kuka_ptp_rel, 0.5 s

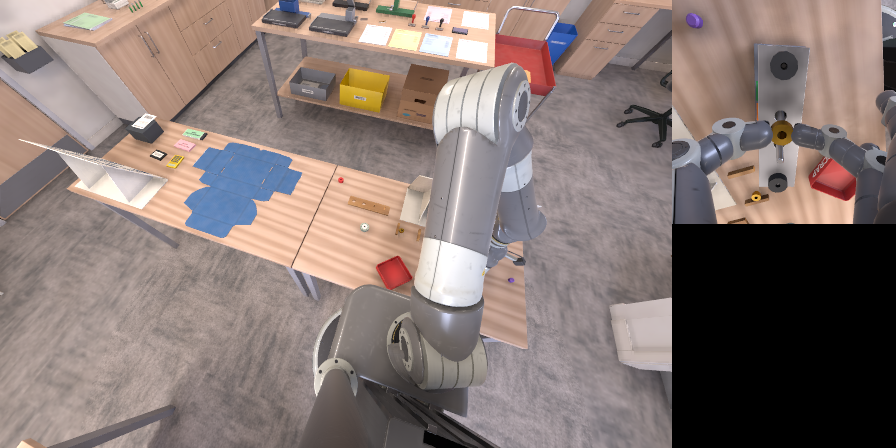R joints -21 46 -54 130 47 45 112, 398 -186 941, -7 -3 -100, -93 35 5, 16, tips 0 -22 158, 30 95 176, 0 17 160, -30 95 176. Torso joints 871. Base. Camera 2 177 1722, 45 15 -88, 31 -95 0

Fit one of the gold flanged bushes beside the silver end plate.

PTP_REL {A1 0.65, A2 0.65, A3 0.90, A4 -0.12, A5 1.19, A6 -0.57, A7 -0.57}
GRIP(0.6)
